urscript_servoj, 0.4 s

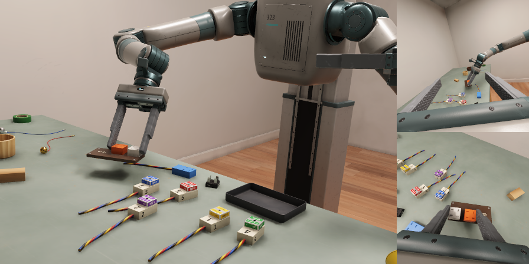R joints 74 26 -87 99 -134 59 49, 723 6 74, 54 35 -77, 55 -84 0, 74. L joints 4 46 33 113 -59 75 -49, 507 389 317, 50 -86 -7, -87 -49 -9, 128. Torso joints 690. Camera 1268 854 376, -66 -71 -25, -74 67 5
servoj([1.2888, 0.4536, -1.5254, 1.7329, -2.3386, 1.0256, 0.8524]) # right
rq_move(108) # right
servoj([0.0685, 0.8064, 0.5722, 1.9636, -1.0376, 1.3097, -0.8566]) # left
rq_move(0) # left
set_torso([0.690])

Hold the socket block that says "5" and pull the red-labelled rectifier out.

servoj([1.3255, 0.4896, -1.5681, 1.6652, -2.0297, 0.8176, 0.3686]) # right
rq_move(129) # right
